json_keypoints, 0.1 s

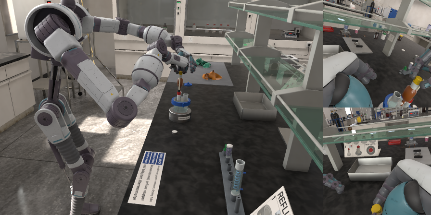R 665 50 1102, 19 61 -77, 96 -29 1, 7, tips 21 39 154, 23 77 155, 9 56 78. L 701 209 1085, -40 -65 -65, -85 53 -1, 119, tips 21 14 152, 30 -130 154, 6 -130 154. Base. Camera 364 -1474 1512, 11 92 -39, 99 -11 3
{"right": {"points": [641.6, -23.6, 1194.3, 651.9, 53.8, 1102.1, 677.9, 45.8, 1102.3], "thumb": [21.2, 38.8, 153.6], "index": [23.5, 76.7, 155.3], "middle": [9.1, 56.2, 78.2]}, "left": {"points": [748.4, 286.3, 1163.4, 641.9, 245.6, 1084.5, 759.7, 172.0, 1085.7], "thumb": [21.2, 13.7, 151.9], "index": [29.5, -129.7, 153.5], "middle": [5.7, -130.3, 154.3]}, "base": [0.0, 0.0, 0.000]}

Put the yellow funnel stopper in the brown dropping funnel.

{"right": {"points": [641.0, -25.5, 1199.3, 650.8, 52.1, 1107.1, 677.8, 43.7, 1107.3], "thumb": [21.2, 37.8, 153.6], "index": [23.5, 77.7, 155.3], "middle": [9.1, 56.3, 78.1]}, "left": {"points": [748.3, 286.3, 1163.5, 641.8, 245.6, 1084.6, 759.7, 172.0, 1085.9], "thumb": [21.2, 13.7, 152.0], "index": [29.6, -129.6, 153.6], "middle": [5.7, -130.0, 154.0]}}
